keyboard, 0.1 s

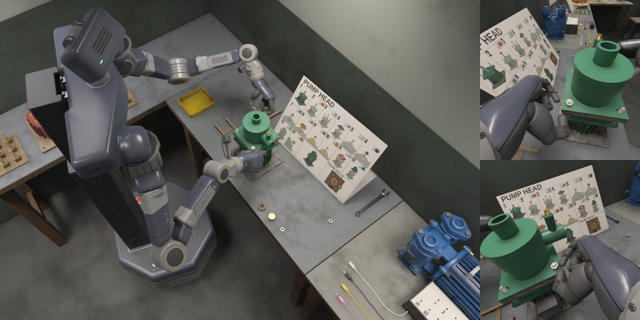R 7 1296 821, 3 67 74, 100 1 -4, 0, tips 16 35 104, 19 57 105, 7 44 68, -10 41 61, -21 40 55. L 35 1289 988, -27 82 -50, -88 0 47, 14, tips 17 -27 107, 18 -67 108, 6 -44 74, -10 -40 66, -21 -39 59. Base. Camera 1466, -3 86 52, 100 3 0

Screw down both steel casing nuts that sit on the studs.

R> w1 e2 index 0 0 -1 middle 0 0 1 ring 0 0 1 little 0 0 1
